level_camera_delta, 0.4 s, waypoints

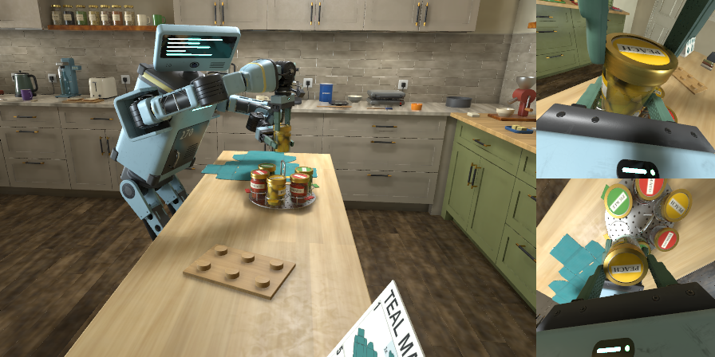R 59 282 1467, 0 100 0, -49 0 -87, 72. L 64 353 1460, 55 27 -79, -82 0 -57, 69. Base. Camera 553, 0 32 95, 100 -1 0

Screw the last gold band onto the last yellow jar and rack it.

R499500499500600501486 L500500500500500500495 B500500500
